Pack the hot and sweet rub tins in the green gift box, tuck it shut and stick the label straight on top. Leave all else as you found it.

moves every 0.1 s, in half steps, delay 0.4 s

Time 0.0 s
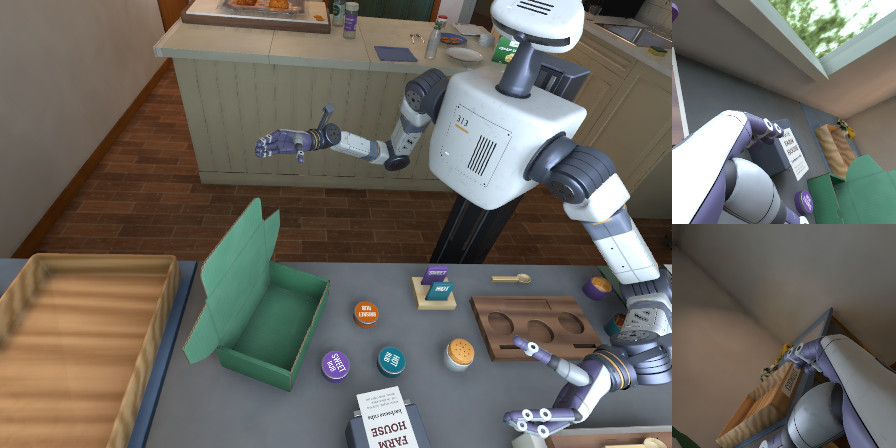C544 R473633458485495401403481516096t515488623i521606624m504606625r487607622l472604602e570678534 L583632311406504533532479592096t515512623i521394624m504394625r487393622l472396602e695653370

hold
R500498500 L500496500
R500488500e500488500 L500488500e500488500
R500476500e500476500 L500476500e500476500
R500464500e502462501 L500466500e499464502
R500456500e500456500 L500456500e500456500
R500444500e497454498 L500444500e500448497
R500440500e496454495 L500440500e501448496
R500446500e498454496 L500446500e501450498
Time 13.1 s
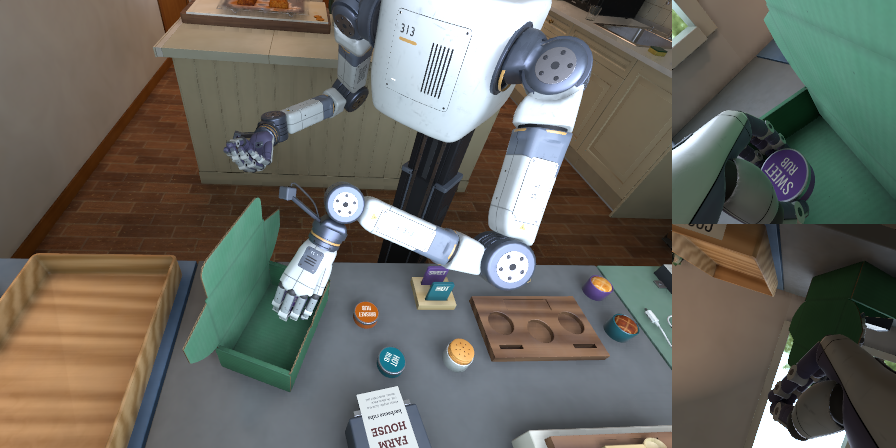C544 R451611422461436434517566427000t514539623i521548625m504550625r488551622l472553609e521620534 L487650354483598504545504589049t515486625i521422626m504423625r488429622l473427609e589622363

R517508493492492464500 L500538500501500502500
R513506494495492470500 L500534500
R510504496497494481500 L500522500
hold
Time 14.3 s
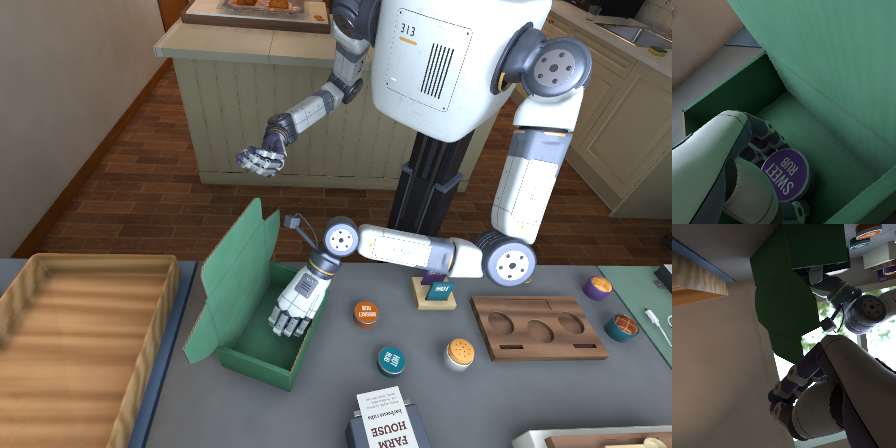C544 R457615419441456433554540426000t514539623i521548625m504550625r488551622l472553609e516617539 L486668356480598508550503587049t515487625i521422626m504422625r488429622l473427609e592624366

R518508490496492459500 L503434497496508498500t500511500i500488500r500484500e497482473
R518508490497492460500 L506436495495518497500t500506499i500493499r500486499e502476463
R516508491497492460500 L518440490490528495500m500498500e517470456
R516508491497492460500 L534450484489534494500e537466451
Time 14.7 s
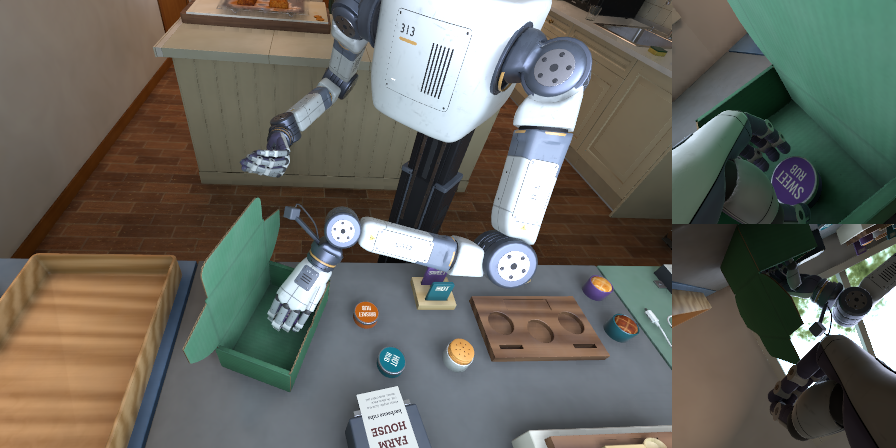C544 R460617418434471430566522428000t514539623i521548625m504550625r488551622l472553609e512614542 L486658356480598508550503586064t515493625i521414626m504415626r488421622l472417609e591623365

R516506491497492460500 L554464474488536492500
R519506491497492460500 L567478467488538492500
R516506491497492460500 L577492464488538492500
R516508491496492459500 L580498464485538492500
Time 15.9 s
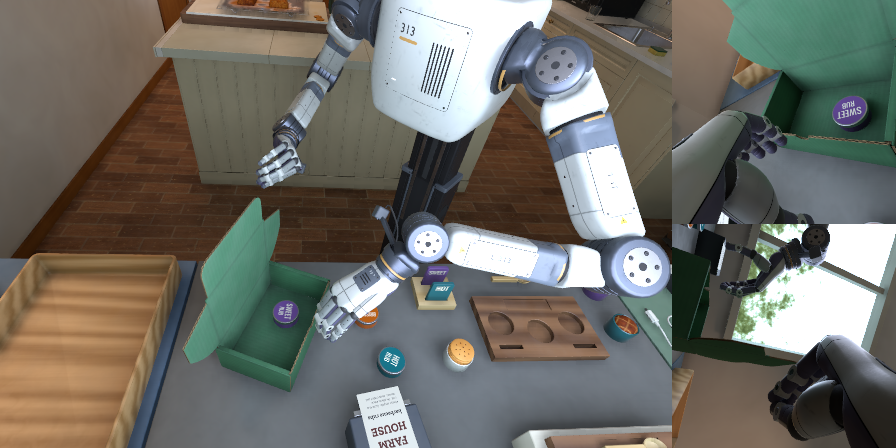C544 R470623412443519420569459440000t514539623i521548625m504550625r488551622l472553609e499610543 L519646342494599491593509535077t515499624i521407625m504407626r488407621l472408608e628598344

R513504491497492463500 L568530480489530494500
R512506492498494467500 L552524484490524495500
R506504495498496480500 L529516491495514497500
Rt501503499i500502500 L512506495
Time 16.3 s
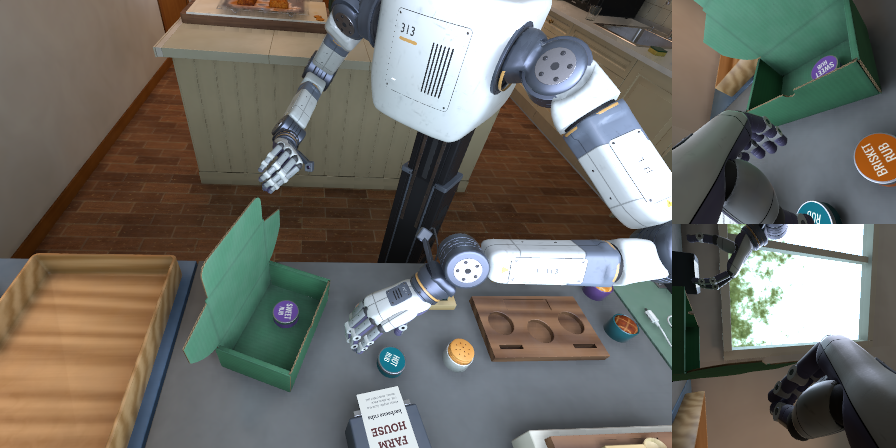C544 R473625410454532417558441445000t514539623i522548625m504550625r488551622l472553609e495610543 L535652337496599483599506510077t515499624i521407625m504407626r488407621l472408608e641585343

hold
hold
L500500500
L499510498
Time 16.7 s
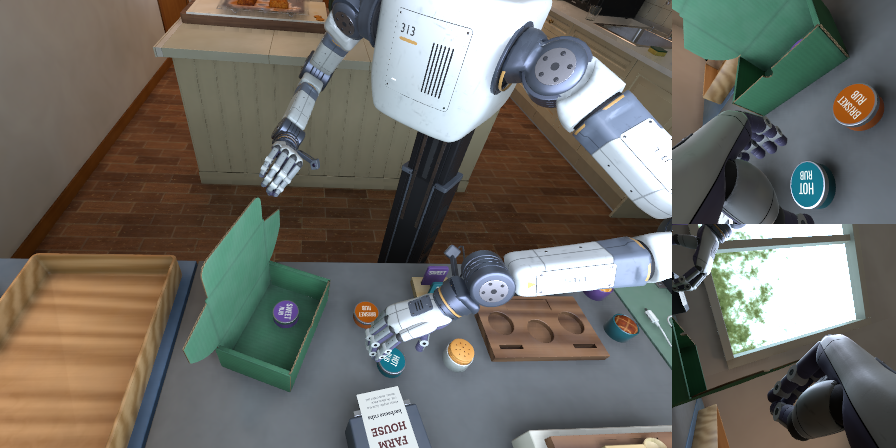C544 R475626409462537415550432447000t514539623i522548625m504550625r488551622l472553609e493610542 L542655335496598479600504498077t515499624i521407625m504407626r488407621l472408608e645580343

L499526496
L498540494
L496548493
L496548493
L498546494
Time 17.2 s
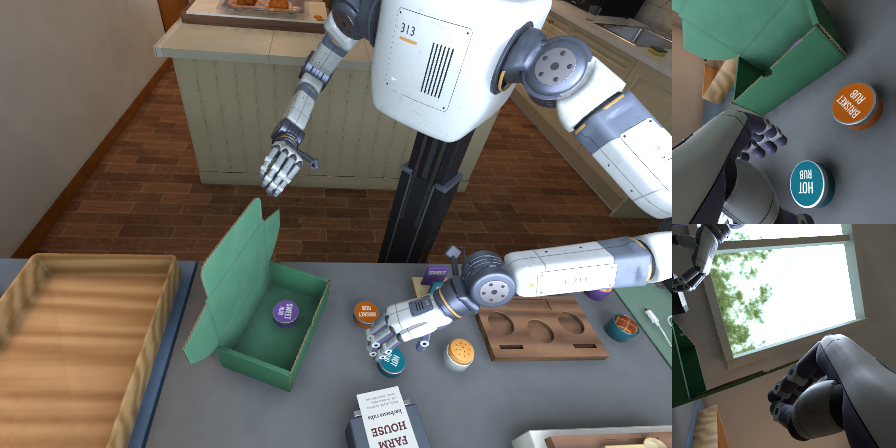C544 R475626409462537415551432447000t514539623i522548625m504550625r488551622l472553609e493610542 L542656335496598479600504499077t515499624i521407625m504407626r488407621l472408608e645581343

Rt501504499 L499534496
hold
Ri500502500
hold
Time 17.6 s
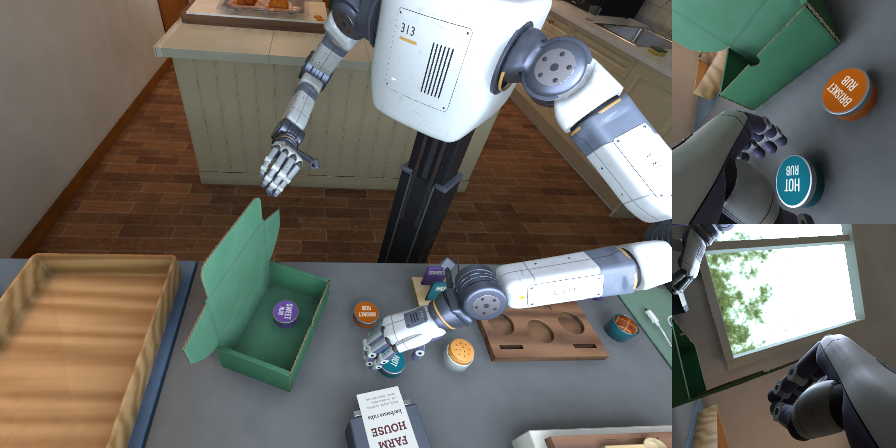C544 R475626409462537415551432447000t514539623i522548625m504550625r488551622l472553609e493610542 L541665333496598479600504499077t515499624i521407625m504407626r488407621l472408608e642586344

hold
Lt500486500i500513500m500512499r500513500l500509501
hold
Lt500487500i500513500m500512500r500512500l500507501
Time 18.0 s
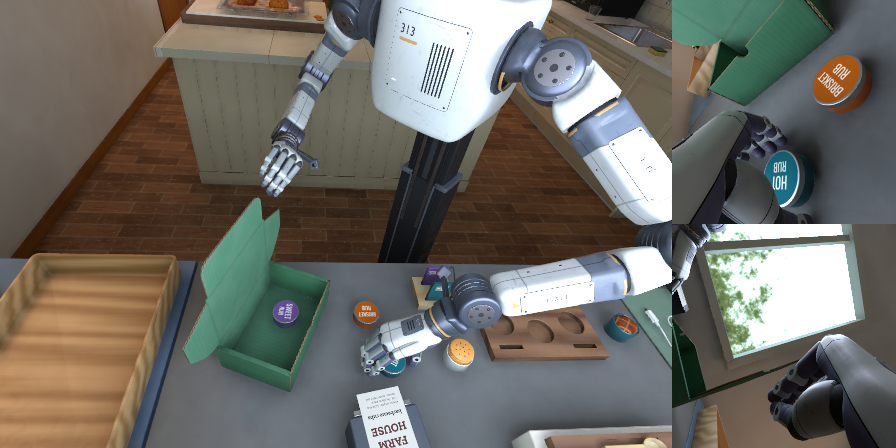C544 R475626409462537415551432447000t514539623i521548625m504550625r488551622l472553609e493610542 L541668333496598479600504499077t515499624i521407625m504407626r488407621l472408608e642587345

Lt500499500i500501500m501500500r500505500l500504500
Lt500493500i500503500m500501500r500504500l500504500
Rt501503499 Lt501486499i500506500m500502500
Lt501484498i499509499m500504499
hold
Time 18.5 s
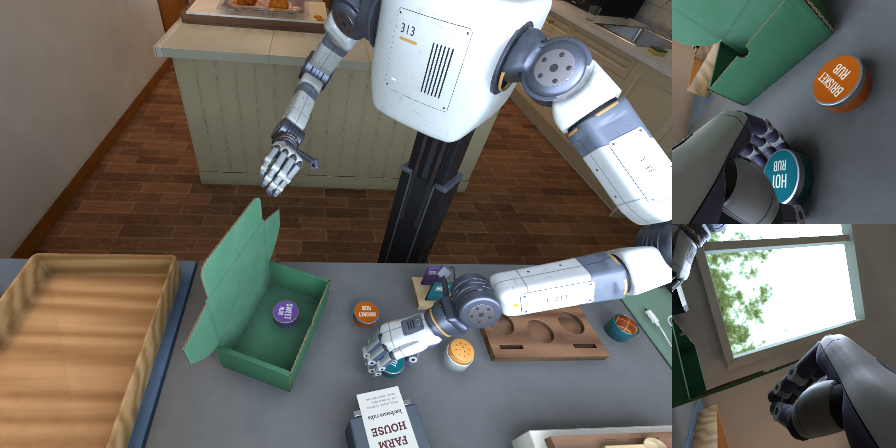C544 R475626409462537415551432447000t514539623i521548625m504550625r488551622l472553609e493610542 L541668333496598479600504499051t515487624i521420625m504420625r488421621l472418609e642587345

Lt501484497i499512498m500507499r500503500l500504500
hold
hold
R502502499501498492500 L499480498i500511499e501484492
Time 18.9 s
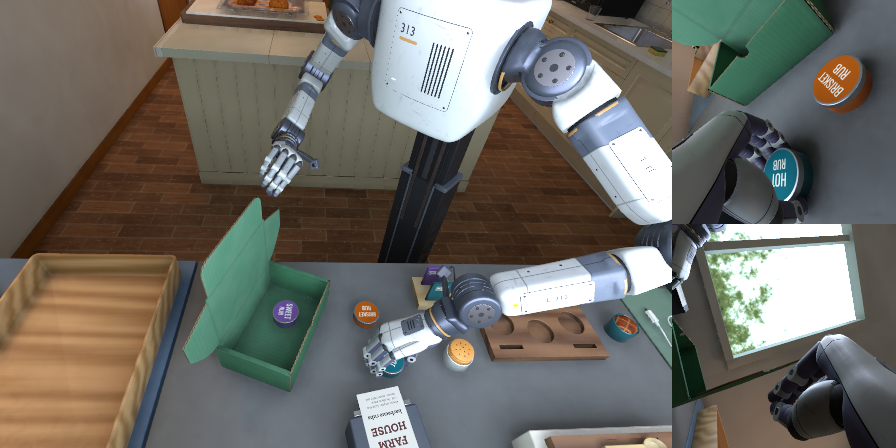C544 R475626409462537415551432447000t514539623i521548625m504550625r488551622l472553609e493610542 L541668333496598479600504499049t515484624i521420625m504419625r488424621l472421609e642587345

R506502498500498484500 L494458500500502500500
R507504496500496479500 L477432501500504500500
R507504496499496477500 L456422507500508500500
R506504495499496477500 L426422509500510500500
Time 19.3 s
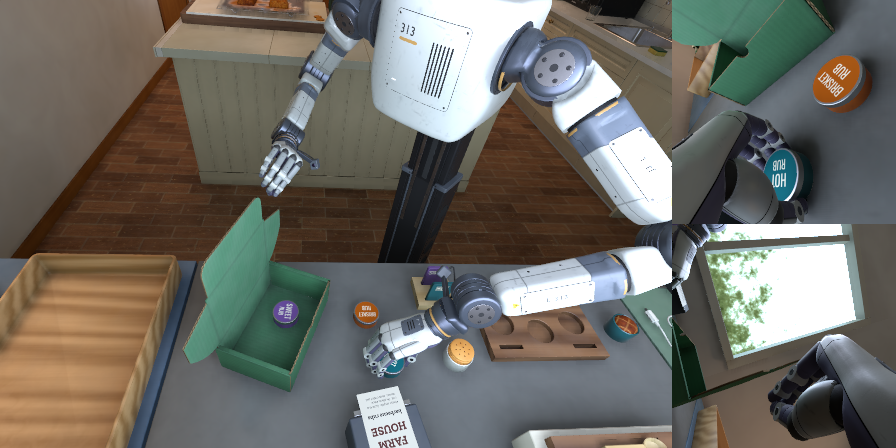C544 R475626409462537415550432447000t514539623i521548625m504550625r488551622l472553609e493610542 L541668333496598479600504499049t515484624i521421625m503420625r488426621l472425609e642586344

R508506493497496476500 L403434514500510500500
R508506493499496474500 L387446517500510500500
R506506495499496474500 L383454515500510500500
R507504496500494476500 L380462515500510500500
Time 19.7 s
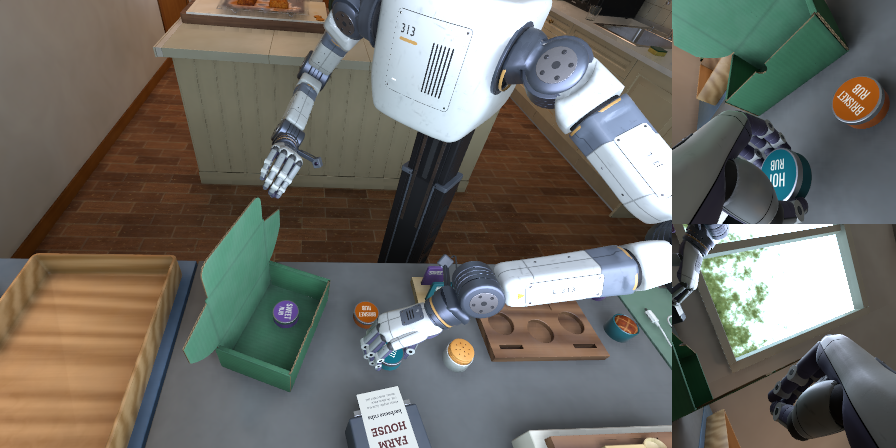C544 R477627408469541414542425449000t514539623i521548625m504550625r488551622l472553609e492610541 L536656333495598479600504495048t515483624i521421625m503420625r488426621l472425609e638583341

R509504495499494477500 L381472516498510501500
R509504495499496477500 L377488518498510501500
R509504495497496476500 L380506515498510501500t499485498m501506499
R509504495499496474500 L391538513498510501500
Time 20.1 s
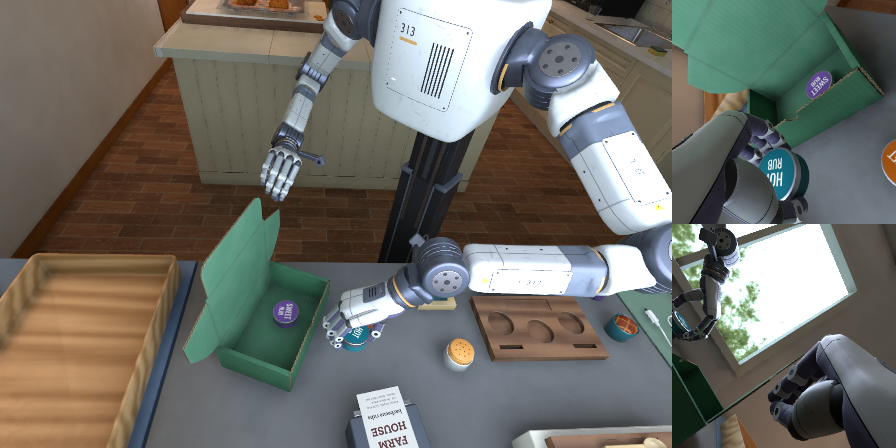C544 R478628407479545413530419450000t514539623i521548625m504550625r488551622l472553609e490610540 L514645336494598480599504488047t515483624i521422625m503420625r488426621l472425609e620590336

R506504495500494476500 L413566510500508500500
R506504495500496476500 L447584507500506500500e442526522
R509504495499496477500 L474578501500504500500
R510504496498496480500 L493566498t501484497
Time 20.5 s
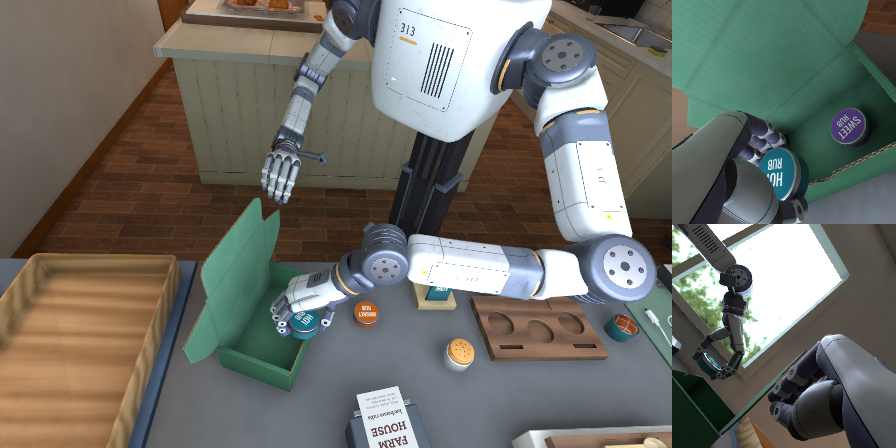C544 R480629406489547412519414452000t514539623i521548625m504550625r488551622l472553609e489611539 L491644339493598480598504482047t515483624i521422625m504420625r488426621l472425609e598595337

R507504496498496483500 L500552500
L501542502
L500536500
L500524500
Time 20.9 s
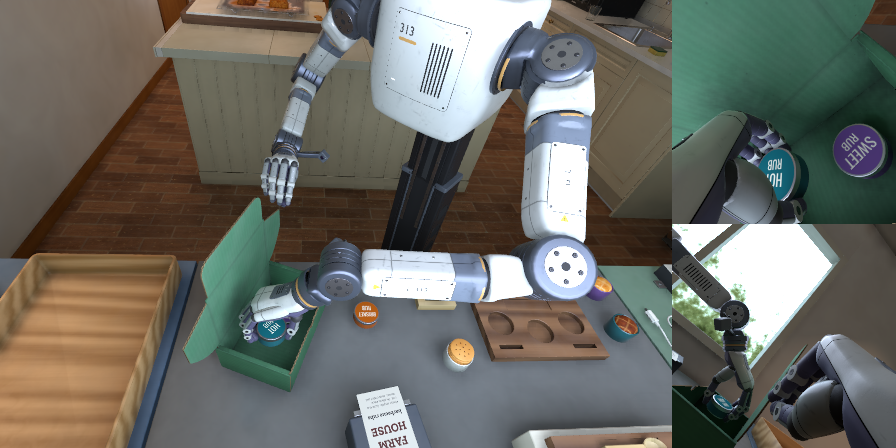C544 R482630405499547412506412453000t514539623i521548625m504550625r488551622l472553609e487611537 L481658340493598480597503478047t514483624i522422625m504420625r488426621l472425609e589600340

hold
hold
Lt502484498
hold
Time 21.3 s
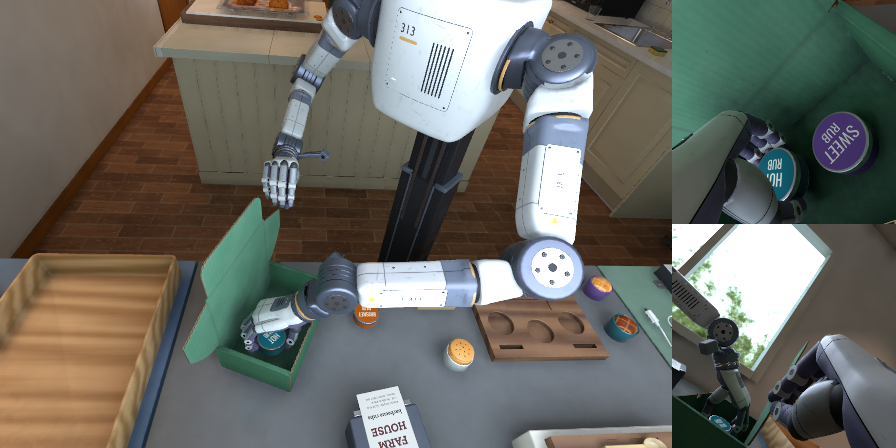C544 R483630405503547412501412453000t514539623i521548625m504550625r488551622l472553609e487611537 L481667340492598480597503478047t514483624i522422625m504420625r488426621l472425609e588602342

Lt501492499i499505499m500503499
L502498499t499500500i500501500m500500501
L502486499t499502500i500498500m500498500r500498500l500498500
L500468500t499504500i500496500m500496500r500495500l500495500
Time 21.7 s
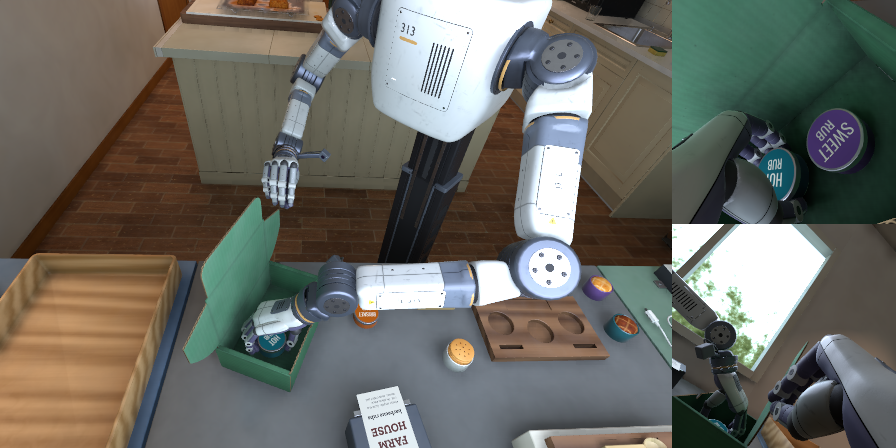C544 R483630405503547412502412453000t514539623i521548625m504550625r488551622l472553609e487611537 L481667340492598480597503478047t515483624i522422625m504420625r488426621l472425609e588602343

L498448501t500507500i500493500m500493500r500488500l500487500
L500438500t501507500r500490500l500490500
L502430496504502502500t501504500i500497500m500499500
L502424490511502506500t501501500
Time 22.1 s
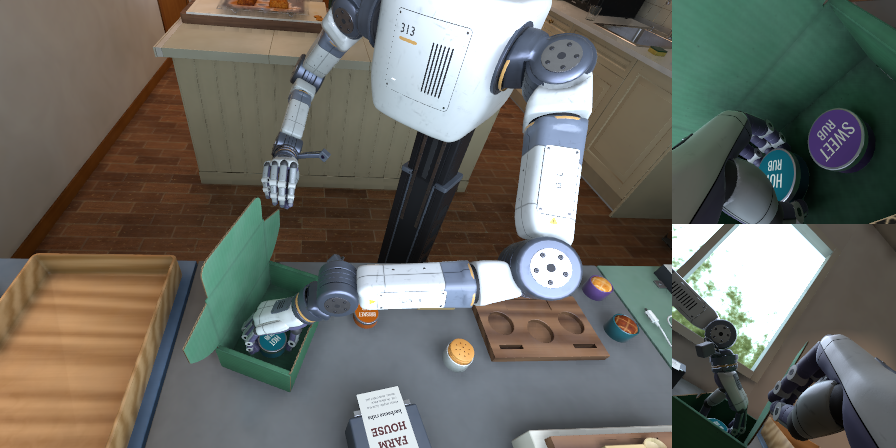C544 R483630405503547412502412453000t514539623i521548625m504550625r488551622l472553609e487611537 L481665340492598480597503478053t514486624i522420625m504418625r488424621l472422609e589602342

L503414476516504510500
L504404454519504510500
L501396435519504507500
L495396427520504504500
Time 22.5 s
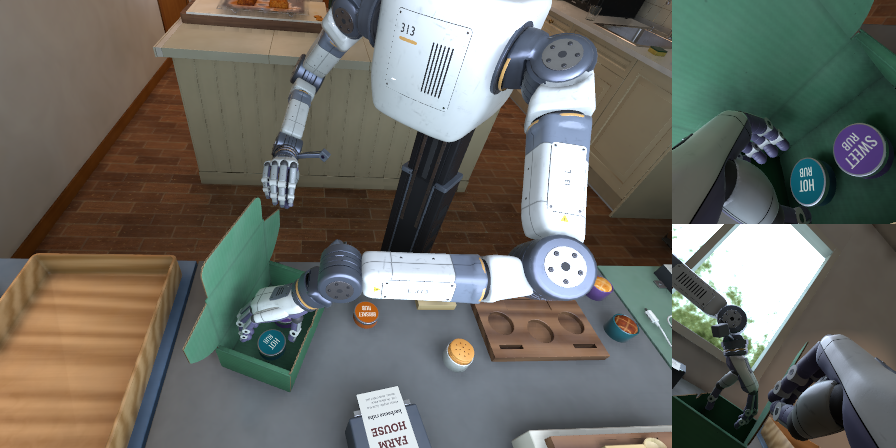C544 R483630405503547412502412453000t514539623i521548625m504550625r488551622l472553609e487611537 L481652340490598483597506477063t515492624i522414625m503414626r487414621l472413609e591597338

R500500500 L476400428520504501500
L453404435523506501500
L430418450525508502500
L407436467525508502500
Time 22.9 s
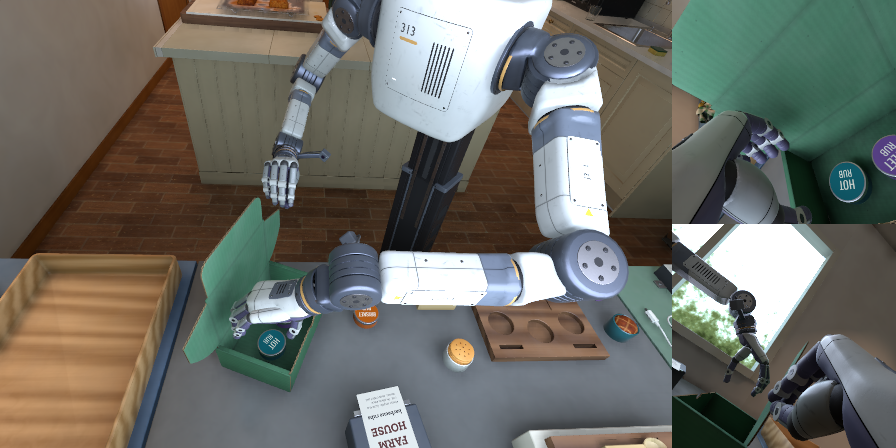C544 R483630405503547412502412453000t514539623i521548625m504550625r488551622l472553609e487611537 L482633330485599495596513476063t515492625i522414625m504414626r488414621l472413609e592589333

L406458484521508500500
L419476496514504501500
L449490500508502501500
L479498500
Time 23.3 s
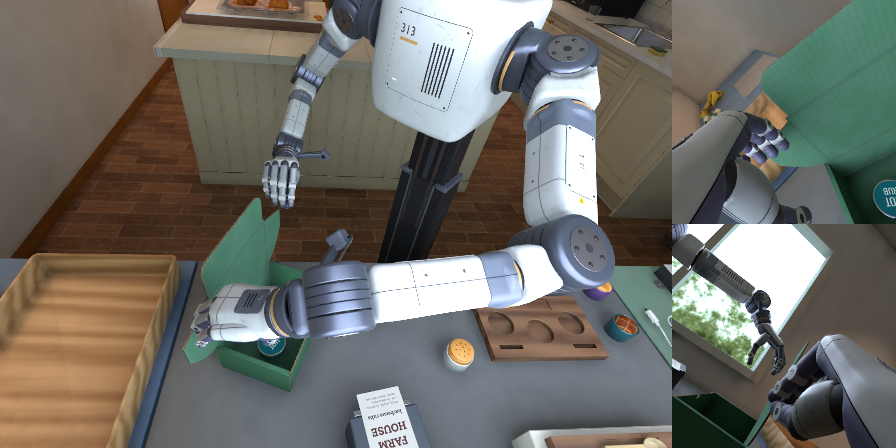C544 R483630405503547412502412453000t514539623i521548625m504550625r488551622l472553609e487611537 L470617320484598512595519474063t515492625i522414625m504414626r488414621l472413609e575581334

L496498498
hold
hold
R495502491 L497518503t500495500i499505500m500505500r500505500l500505500
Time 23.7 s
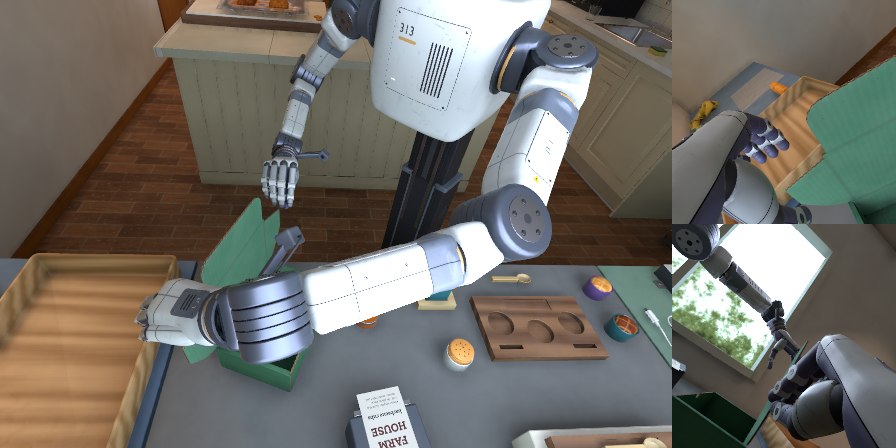C544 R483630405503547412502412453000t514539623i521548625m504550625r488551622l472553609e487611537 L458613320484597520594521472063t515492625i522414625m504414626r487414621l472413609e559576339

R490502482 L494536508
R487502477 L491550511i500505500m500505500r500505500l500505500
R490504477 L491550511t500496500i500505500m500505500r500505500l500505500
R495504486 L492546509t500496500i500505500m500505500r500505500l500505500
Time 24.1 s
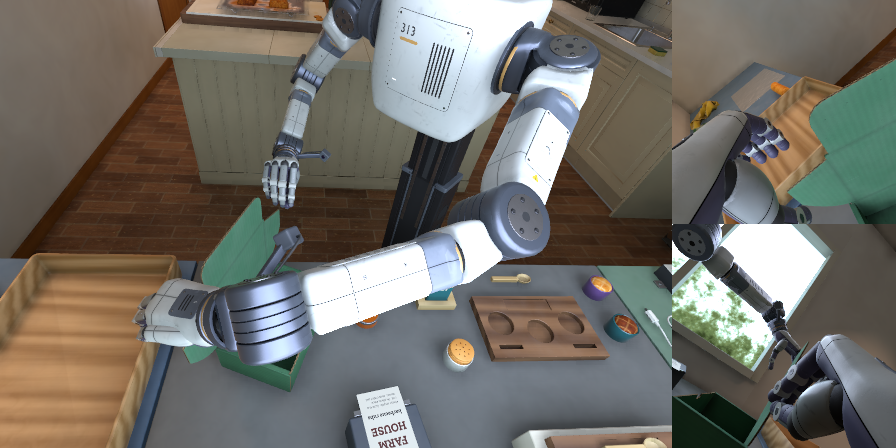C544 R483630404503547412502412453000t514539623i521548625m504550625r488551622l472553609e487611537 L458614320484597519594521473061t515491625i521416625m504415626r488415621l472414609e559576339

R498500494 L494540508t500496500i500505500m500506500r500505500l500505500
L495524507t500496500i500505500m500506500r500505500l500505500
L498512504t500496500i500505500m500506500r500505500l500505500
Rt501504499 Lt500496500i500505500m500506500r500505500l500505500
